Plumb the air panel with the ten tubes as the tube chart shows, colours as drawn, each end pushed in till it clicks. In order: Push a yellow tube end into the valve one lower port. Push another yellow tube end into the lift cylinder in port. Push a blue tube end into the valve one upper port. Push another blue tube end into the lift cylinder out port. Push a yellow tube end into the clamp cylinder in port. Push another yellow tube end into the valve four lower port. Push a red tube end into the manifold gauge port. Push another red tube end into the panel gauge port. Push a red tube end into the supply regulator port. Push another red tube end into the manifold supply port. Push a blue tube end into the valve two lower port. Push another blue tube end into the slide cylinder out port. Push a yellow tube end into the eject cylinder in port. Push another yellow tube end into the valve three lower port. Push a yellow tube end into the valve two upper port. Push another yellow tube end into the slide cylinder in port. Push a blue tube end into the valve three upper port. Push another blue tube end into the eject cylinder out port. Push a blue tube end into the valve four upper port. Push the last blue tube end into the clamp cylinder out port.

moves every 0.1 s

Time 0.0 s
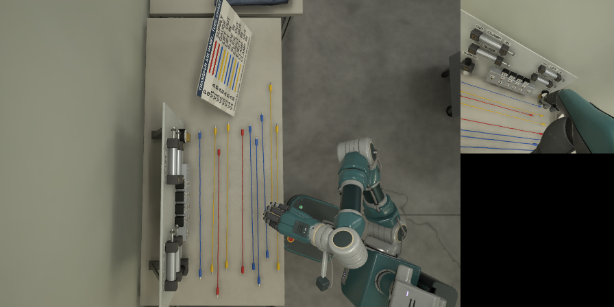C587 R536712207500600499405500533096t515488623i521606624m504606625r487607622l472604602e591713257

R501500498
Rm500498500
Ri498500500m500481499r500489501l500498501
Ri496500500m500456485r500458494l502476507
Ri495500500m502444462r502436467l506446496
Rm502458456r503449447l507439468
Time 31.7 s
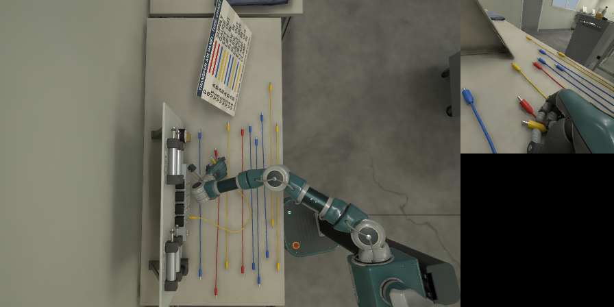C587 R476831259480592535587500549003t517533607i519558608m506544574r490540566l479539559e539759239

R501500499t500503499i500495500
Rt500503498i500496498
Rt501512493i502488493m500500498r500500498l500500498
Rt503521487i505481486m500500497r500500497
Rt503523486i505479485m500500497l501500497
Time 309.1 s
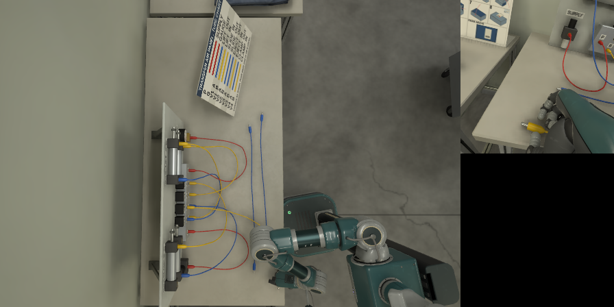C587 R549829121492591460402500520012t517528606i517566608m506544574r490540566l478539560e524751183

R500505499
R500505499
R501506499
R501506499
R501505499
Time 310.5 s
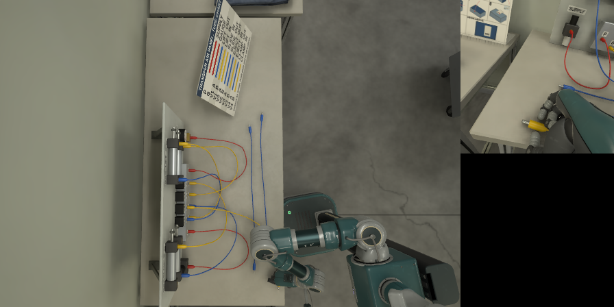C587 R549832121492591460402500520011t517528606i517566608m506544574r490540566l478539560e525752183

Rt500504500
R501501499t500503500i501495500
Ri501495500
Ri501495500
Rt500501500i499500500
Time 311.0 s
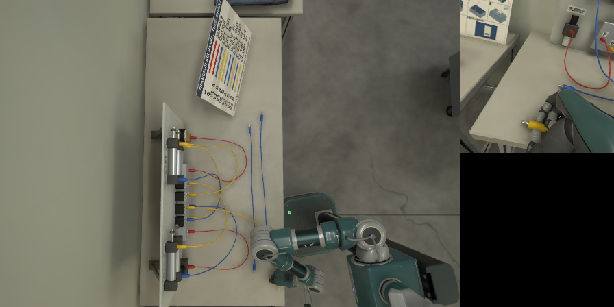C587 R549832121492591460402500520003t518533606i519558608m506544574r490540566l478539560e525753183

Rt501504498i501495497m500500499l500500499
Rt501513493i502488492m500500497r500500497l501500497
Rt502519489i504482488
Rt502514492i503487492m500500497r500500497
Rt501511495i502489495m500500497r500500497l501501497
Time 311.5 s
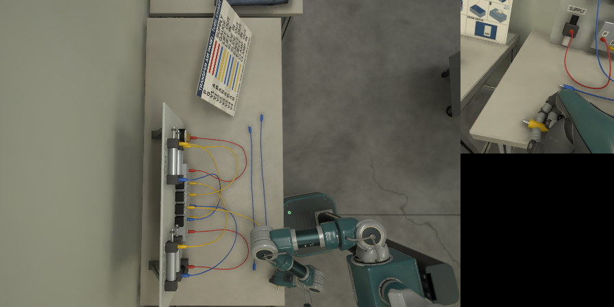C587 R549832121492591460402500520000t518535605i519557606m507544571r490540563l479539557e525753183

Rt501509496i502491496m500500497
R502501499m500500497r500500497
Rm500500497r500500497l500500498
Rm500500497l500500498
Rt501512494i501488494m500500497r500501498l500500498
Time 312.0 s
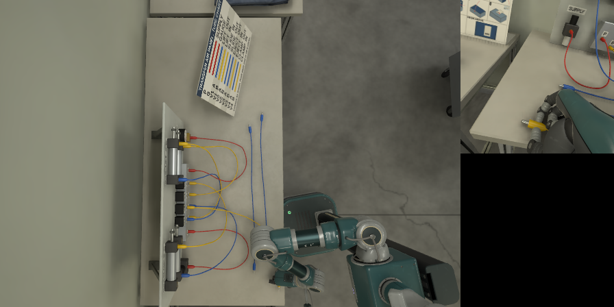C587 R549832121492591460402500520001t518535606i520557607m507544567r490540559l479540553e525753183

Rt501514492i502486492m500500497r500501498l500501498
Rt501516490i502484490
Rt502518489i503482489m500501498r499501499
R501501500t502520487i504481487l500501499
Rr499502499
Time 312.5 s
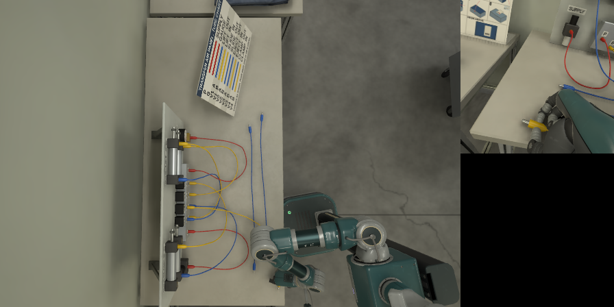C587 R549832121492591460402500520001t518535606i519556607m507545563r490541557l479541551e525753183

Rt502521487
Rl502497503
hold
hold
Rl501499502
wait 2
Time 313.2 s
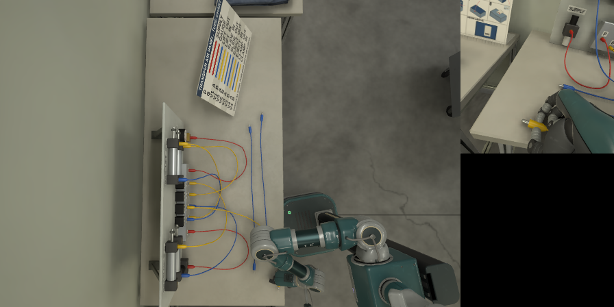C587 R549832121492591460402500520001t518535606i519557607m507545563r490543557l479538554e525753183

hold
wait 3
R501495500
R500489500
R495482503500503501500
R490478508501506501500
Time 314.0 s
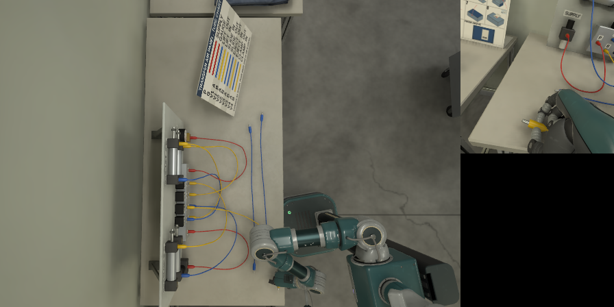C587 R547827122490591461403500523000t518535606i519557607m507545563r490543557l479538554e524750184

R481480517501511502500
R471484523502515502500
R467486527502518502500
R466486528503519503500
R466486527503519503500
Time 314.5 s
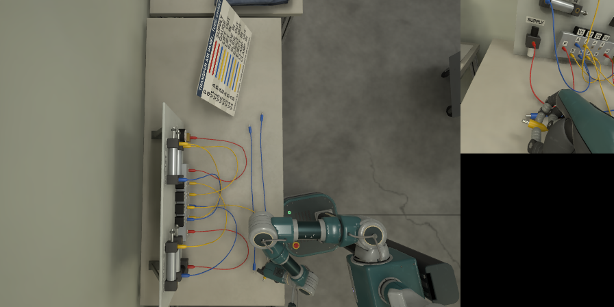C587 R531818136476592469414495551000t518535606i519557607m507545563r490543557l479538554e523743196

R465485526503518503500
R465484526503518503500
R467483526503519503500
R467482525503519503500e502480514
R467481524503518503500e503475507
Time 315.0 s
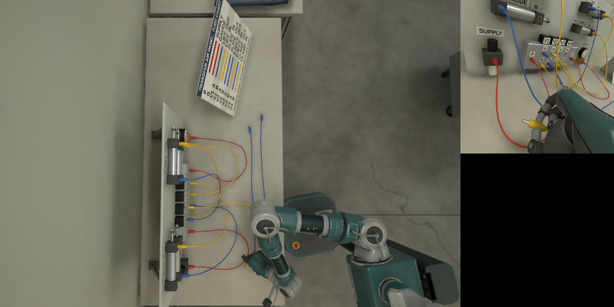C587 R511809151464592484437488576000t518535606i519557607m507545563r490543557l479538554e524735207

R467478523503517502500e504478510
R466476523503516502500e504483515
R466473523503516501500e505484514
R467473522503515501500e505479507
R467471520503515501500e505475500
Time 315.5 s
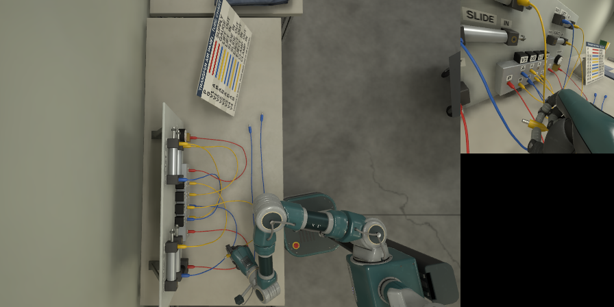C587 R492795164459591500462483591000t518535606i519557607m507545563r490543557l479538554e526724213

R467468519503515501500e505477500
R468468519504515501500
R468469519504515501500
R469472519503515501500e503483490
R470475518503514501500e502484487
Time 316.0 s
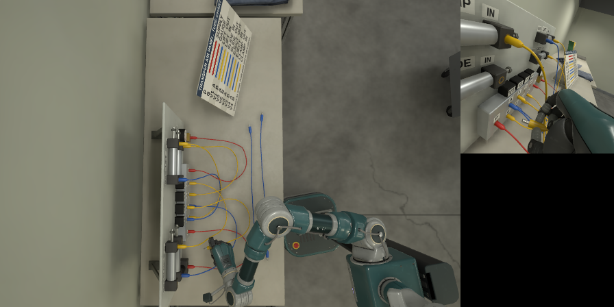C587 R474780175461591516489478597000t518535606i519557607m507545563r490543557l479538554e528714211

R473479517502512501500
R477487516501510501500
R483493513501507501500
R489497508501504501500
R496498502500502500500
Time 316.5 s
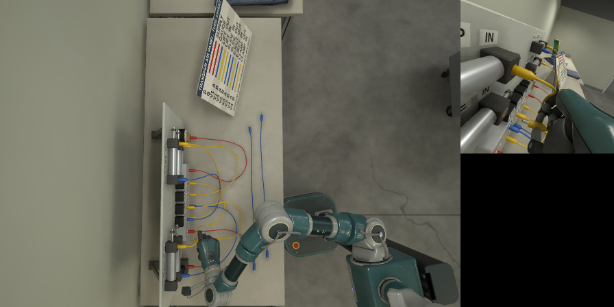C587 R464775182463590523503476597000t518535606i519557607m507545563r490543557l479538554e528713208

hold
R502499499500500501500
hold
hold
R501499499
R500499499
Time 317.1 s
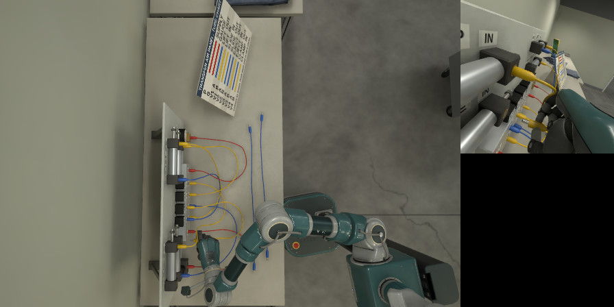C587 R464775182463590523503476597000t518535606i519557607m507545563r490543557l479538554e528713208

R495499498500502499500
R490499498500503499500
R487500498500503499500
R488500499500503500500
R492499499
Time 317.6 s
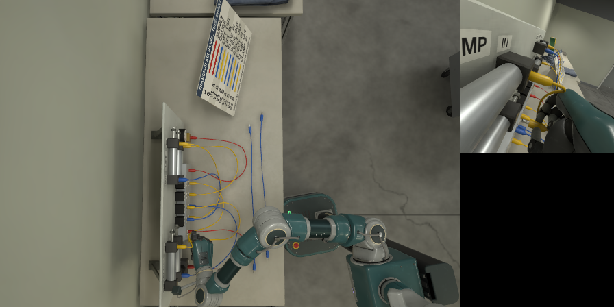C587 R458775182465590525508477597000t518535606i519557607m507545563r490543557l479538554e527715203

R495498499
R497498498
R498499498501500499500
R498499499
R497498499
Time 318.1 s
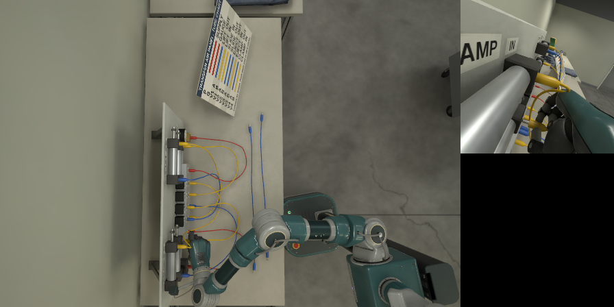C587 R456775182465590525508477597000t518535606i519556607m507545563r490543557l479538554e526716202

R497498499
R497498499
R497498499
hold
hold
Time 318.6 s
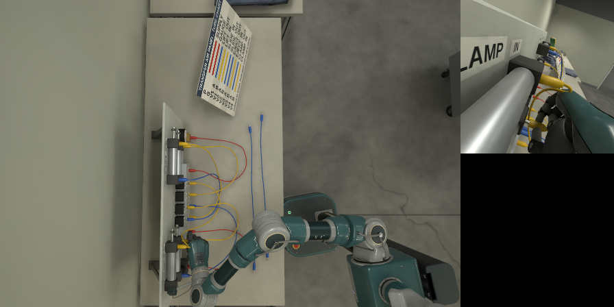C587 R455775182465590525508476597000t518536606i519557607m507545563r490543557l479538554e526717200

hold
hold
R499498499
R496499499
R494499499
R493499499
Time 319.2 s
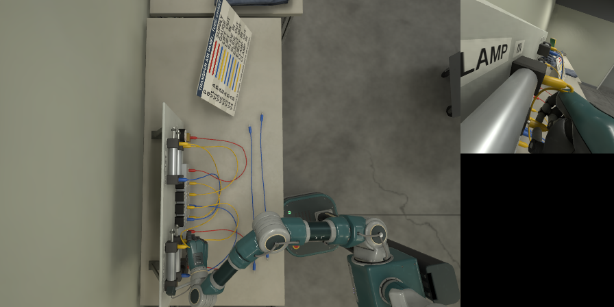C587 R454775182465590525509476597000t517536605i519557607m507545563r490543557l479538554e526717199

R492499499
R492499499
R493500499
hold
R495500499
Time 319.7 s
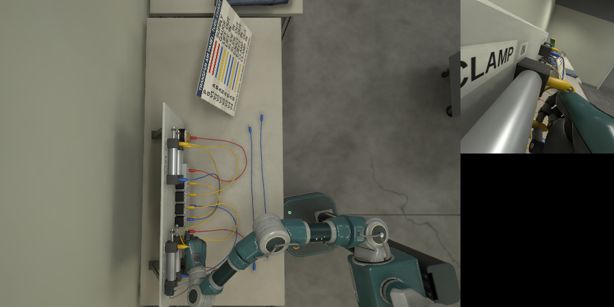C587 R452775182464590526509476597000t516536605i519557607m507545563r490543557l479538554e525718198

hold
hold
hold
R498499499
R500499499
R502499499
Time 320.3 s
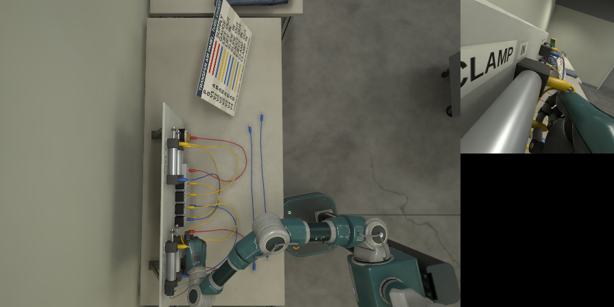C587 R452775182464590526509476597000t516536605i519557607m507545563r490543557l479538554e525718198

R504499499
hold
hold
hold
R503499499t501511494i502489494l500500501
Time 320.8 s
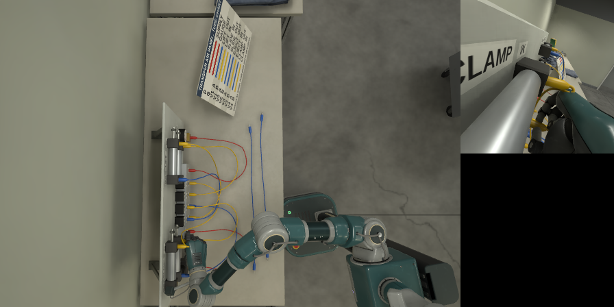C587 R453775182465590526508476597000t518536606i519557607m507545563r490543557l479538554e526717199

Rt499500500i500499500l500500501
Rt499499500i499501500l501500500
Rt499498500l501500500
Rt500498500i500501499
Rt500497501i500502500
R502499499t500493501i499508500m500499504r500498503l500500501
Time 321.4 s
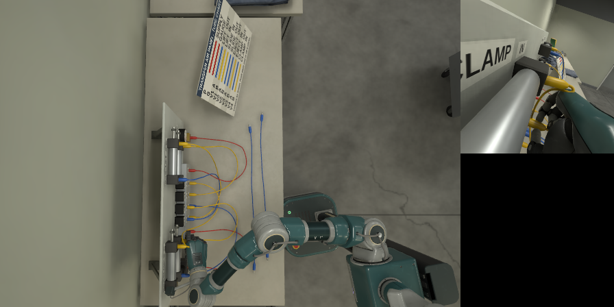C587 R453775182465590525508476597005t517533606i519560608m507545563r490543556l479538554e526717200

Rt500494500i499508500m500499506r501497504l500500502
Rt500497500i499505500m500500506r500498506l500501504
Rm500500506
Ri500499500m500500505l500501503
Ri500499500m500499504r500500502
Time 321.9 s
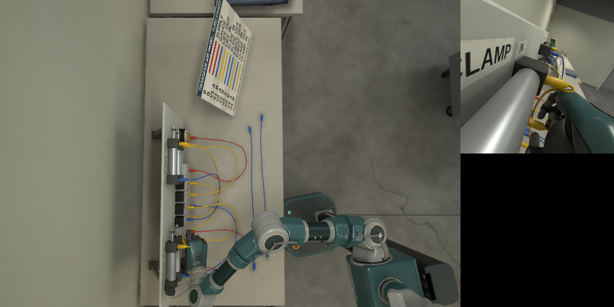C587 R453775182465590525508476597013t517528607i518567608m507544572r490540563l478539558e526717200

Rr500500502
Rr500500502
R505498499m500500501r500500502
R511496499
R518494498
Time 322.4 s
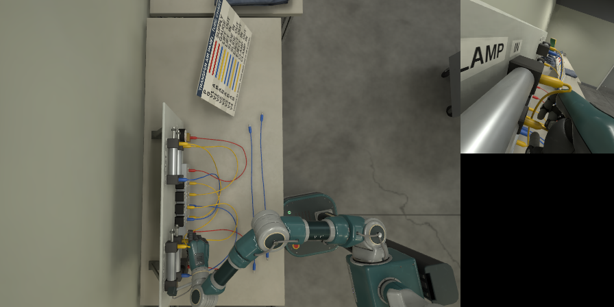C587 R456774182465590525508476597012t517528607i518566608m507543574r490540566l478539559e526716201

R525492498
R527494497499497500500
R524498497499491500500
R523502497498486500500
R527504496497483500500
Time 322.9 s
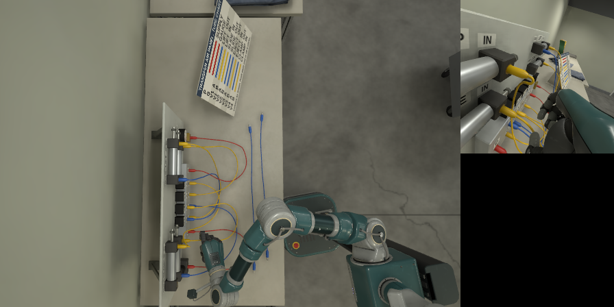C587 R469773180461591517493478597012t517528607i518566608m507543574r490540566l478539559e529711211

R531505495497481499500
R533506494497481499500
R532507494496482499500
R530508493496482499500
R528510491497481499500
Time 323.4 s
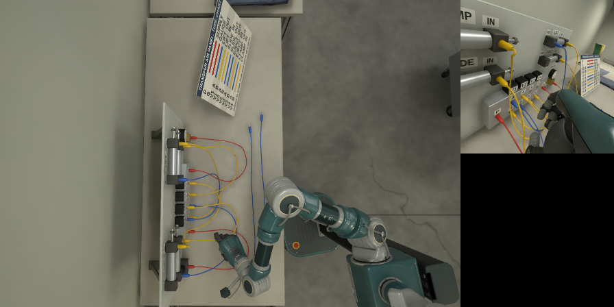C587 R485777176459591497460485590012t517528607i518566608m507543574r490540566l478539559e535708226

R526513490497481499500
R524515488497482498500e507503516
R522517486497482497500
R519518484497481497500
R517520484497481497500
